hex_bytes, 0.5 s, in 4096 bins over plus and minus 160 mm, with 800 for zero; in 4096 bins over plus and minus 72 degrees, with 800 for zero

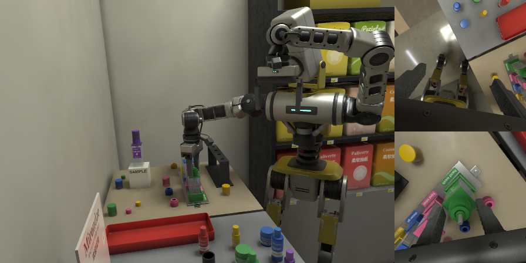R -37 444 1123, 0 100 0, -39 0 -92, 52. L 236 159 891, 0 100 0, -86 0 51, 110. Base. Camera 1395, -1 24 97, 100 5 0

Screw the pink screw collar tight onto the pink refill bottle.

5D38D272A7FA8056097AF800800800800800800000800800800
